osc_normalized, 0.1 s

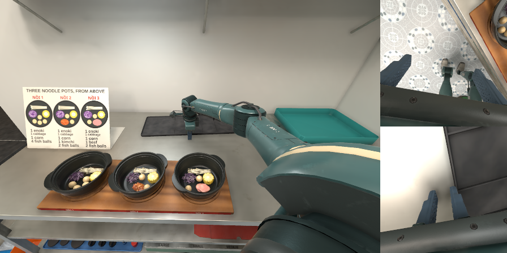R 605 -447 19, 12 -8 -99, 81 -57 14, 24. L 508 259 242, 0 0 -100, 0 -100 0, 110. Base. Head -38 35. Camera 99 -54 526, 65 -51 -57, -62 -79 0

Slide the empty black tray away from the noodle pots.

[0.000, 0.000, 0.000, 0.000, 0.000, 0.000, 0.57, 0.000, 0.000, 0.000, 0.000, 0.000, 0.000, -1.00, 0.000, 0.000, 0.000, 0.000, 0.000]
